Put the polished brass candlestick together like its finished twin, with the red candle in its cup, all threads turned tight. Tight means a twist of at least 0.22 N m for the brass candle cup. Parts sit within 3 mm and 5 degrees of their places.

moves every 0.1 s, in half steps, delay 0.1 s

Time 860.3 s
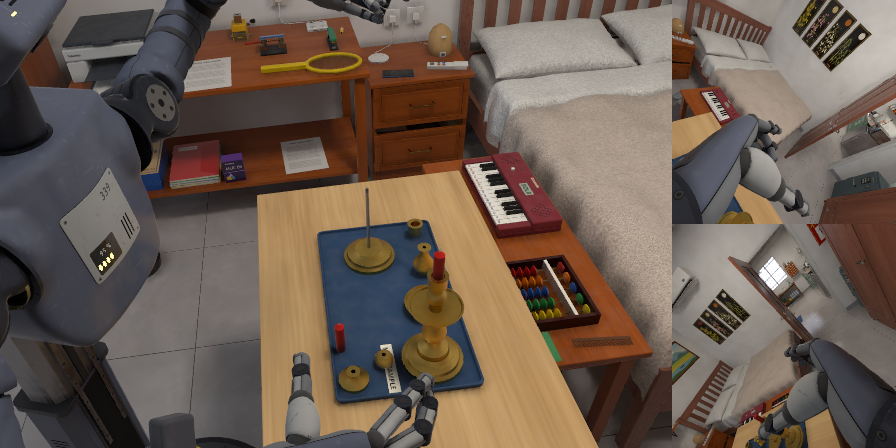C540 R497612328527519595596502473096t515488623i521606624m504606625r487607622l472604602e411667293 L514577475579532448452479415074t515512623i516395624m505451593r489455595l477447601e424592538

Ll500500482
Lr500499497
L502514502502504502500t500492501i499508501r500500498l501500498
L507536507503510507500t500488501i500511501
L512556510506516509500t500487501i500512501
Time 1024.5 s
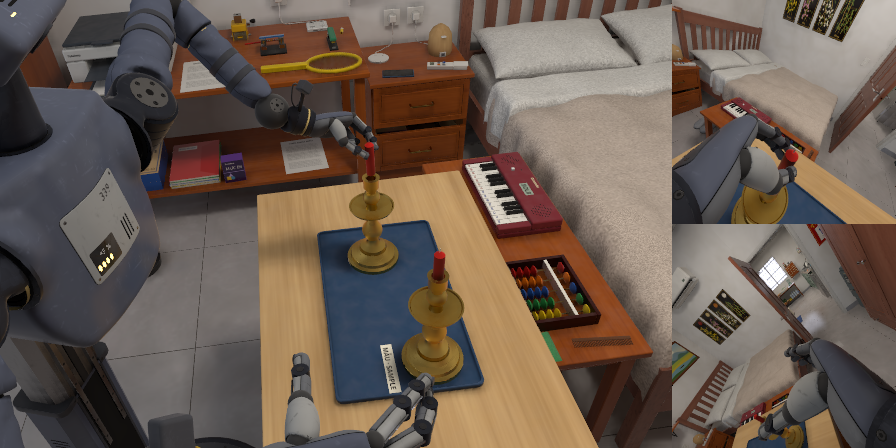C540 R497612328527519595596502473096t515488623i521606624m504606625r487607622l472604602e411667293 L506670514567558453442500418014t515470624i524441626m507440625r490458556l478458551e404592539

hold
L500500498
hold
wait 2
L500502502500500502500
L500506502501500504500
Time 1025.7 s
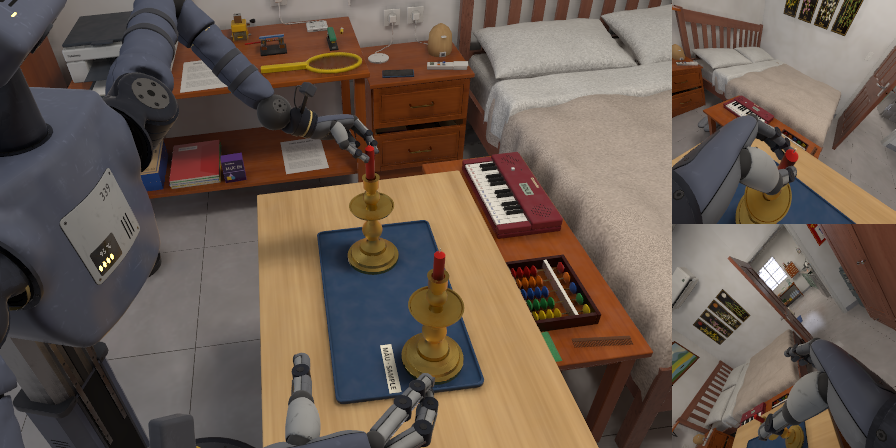C540 R497612328527519595596502473096t515488623i521606624m504606625r487607622l472604602e411667293 L506673514565560454442499418014t515470624i524441626m507440625r490458556l478458551e406592539

L498510500
L498510500
L500510500
L500512500
L500512500
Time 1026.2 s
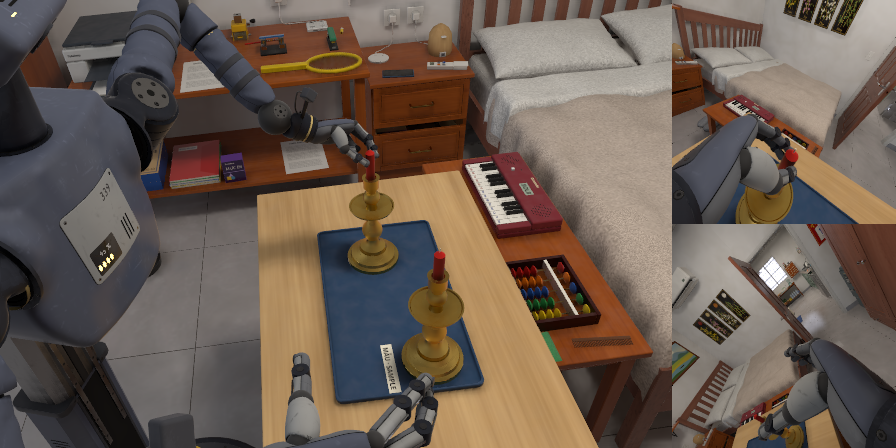C540 R497612328527519595596502473096t515488623i521606624m504606625r487607622l472604602e411667293 L506676514565560454442499418014t515470624i524441626m507440625r490458556l478458551e408594539

L500512500
L500510500
L500508500
hold
hold
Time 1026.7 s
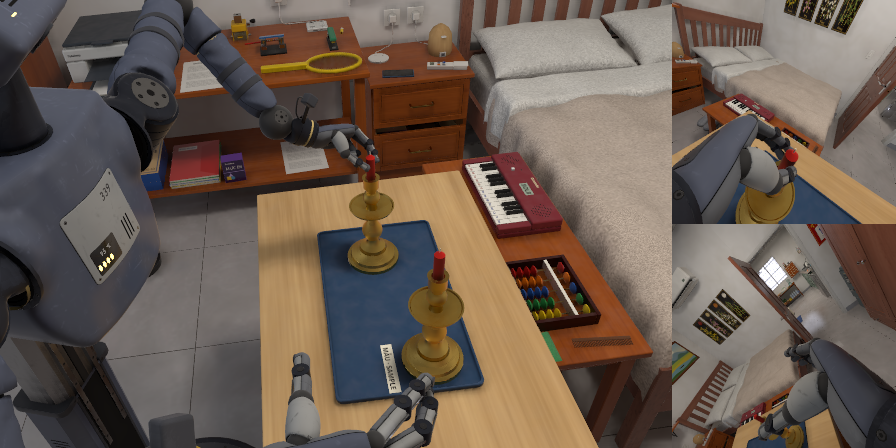C540 R497612328527519595596502473096t515488623i521606624m504606625r487607622l472604602e411667293 L506679514565560453442499418014t515470624i524441626m507440625r490458556l478458551e409596540

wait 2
Lt501487496i499507497m499507497r500499500
Lt500495499i500503499m500503499
Lt500501500i500499500m500499500r500501500
L498500500t500502500i500498500m500498500r500501500
L491496506t500503500i499496500m500496500
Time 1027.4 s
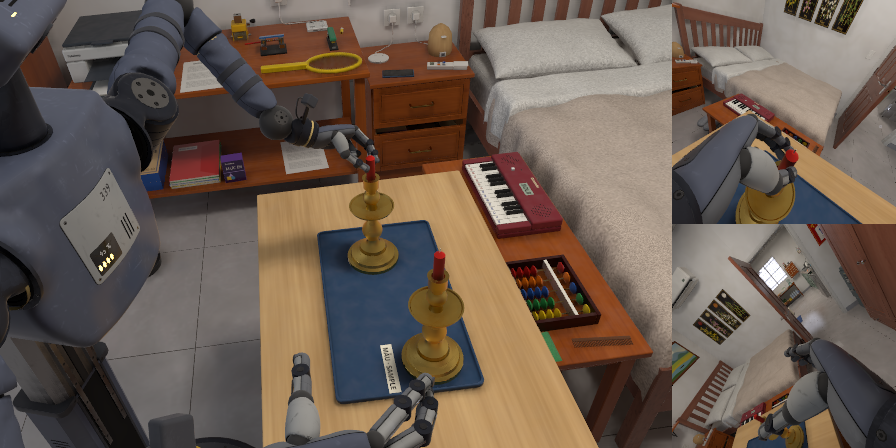C540 R497612328527519595596502473096t515488623i521606624m504606625r487607622l472604602e411667293 L506679514565560454442499418016t515471624i524441626m507440625r490457556l478458551e409596540

L479490512t500504500i500496500m500496500
L465482522t500510500i500487500m500488500r500501502l500501503
L451476525t500507500r500501506
L432476516l501503504e428470485
L418480501l501501505e422474480
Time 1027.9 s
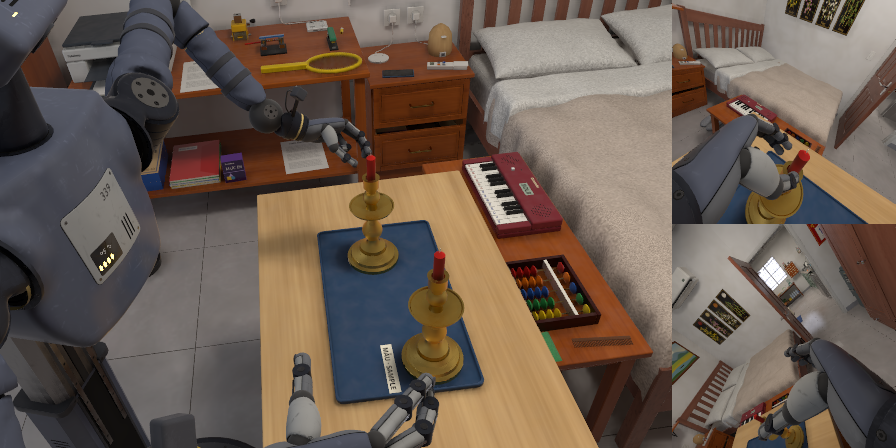C540 R498612328527519595596502473096t515488623i521606624m504606625r487607622l472604602e411667293 L499675518565560454442499418036t515479624i524429626m506429625r490459559l478459553e402591538

L417484489r500500502e425478476
L424488484r500500502e431480475
L442492485r500500502l500500502e445486478
L461496489r500500502e464494483
L481500494r500500502e479494492
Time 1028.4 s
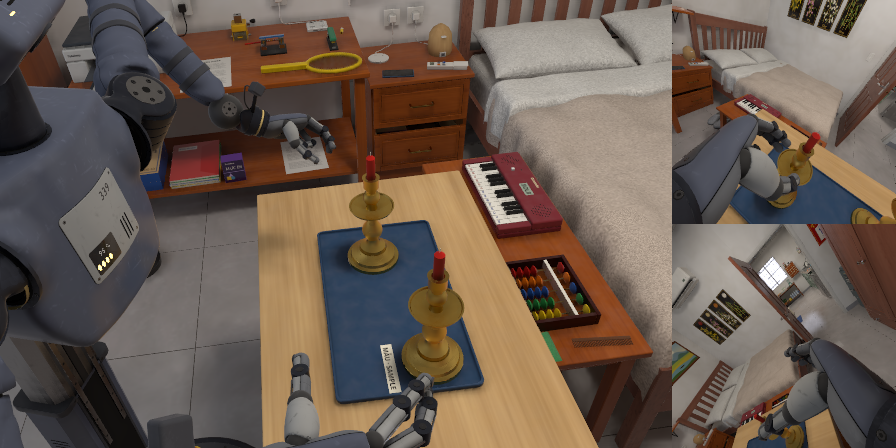C540 R497612328527518595596502473096t515488623i521606624m504606625r487607622l472604602e411667293 L479671516565560454443499418040t515481624i524426626m506426625r490459564l479461559e383585532

Le490498498
L500500500
hold
hold
hold
L500500502
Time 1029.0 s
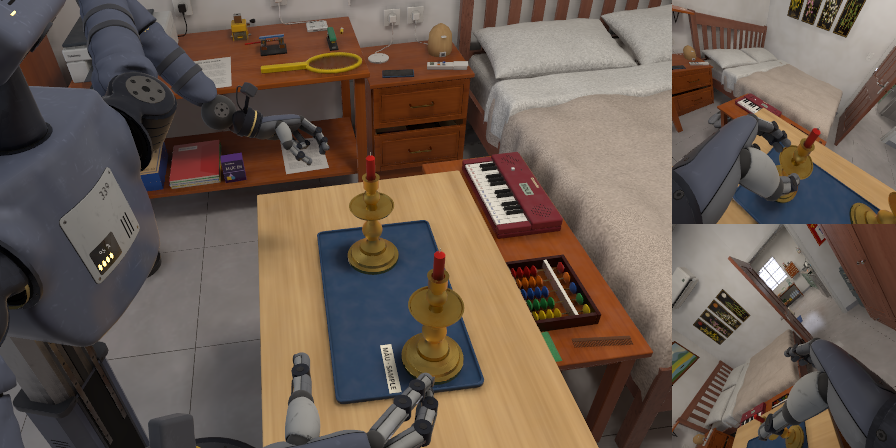C540 R497612328527519595596502473096t515488623i521606624m504606625r487607622l472604602e411667293 L477671515565560454442499418040t515481624i524426626m506426625r490459566l479461560e381585531

hold
hold
hold
hold
hold
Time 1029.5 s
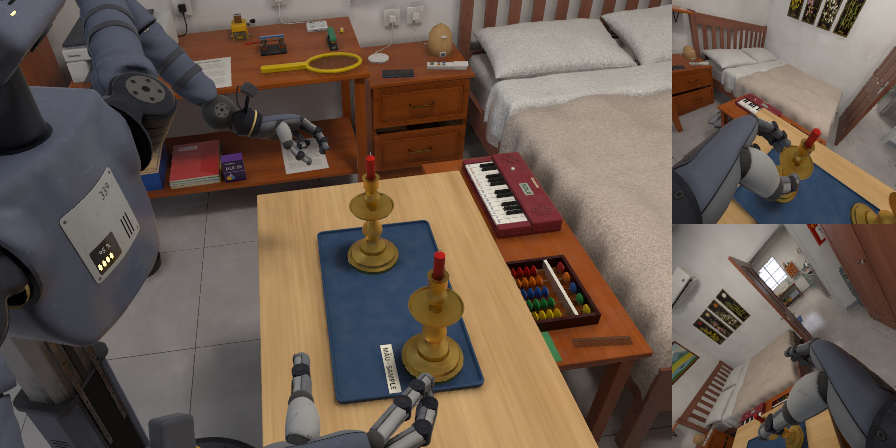C540 R497612328527519595596502473096t515488623i521606624m504606625r487607622l472604602e411667293 L476671515565560453442499418040t515481624i524426626m506426625r490459566l479461560e380585531

hold
hold
hold
hold
hold
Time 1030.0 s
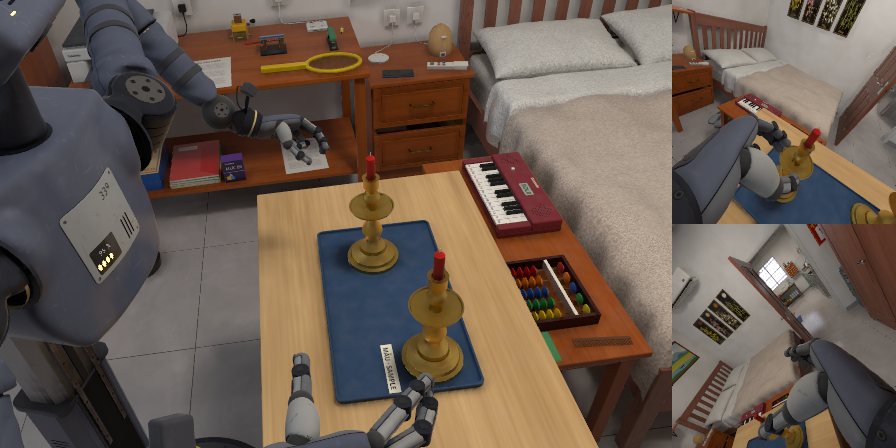C540 R497612328527519595596502473096t515488623i521606624m504606625r487607622l472604602e411667293 L476671515565560454442499418040t515481624i524426626m506426625r490459566l479461560e380585531

done
